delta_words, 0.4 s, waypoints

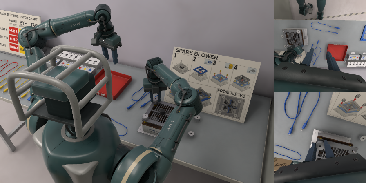R 30 861 911, -1 100 0, 100 1 3, 26. L -159 614 918, 1 100 0, -78 1 62, 42. Base. Camera 968, -5 66 75, 100 7 0

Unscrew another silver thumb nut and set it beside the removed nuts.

R right 1 up 1 near 1 tipaway 1 ccw 48 close 8 L right 0 B500500500
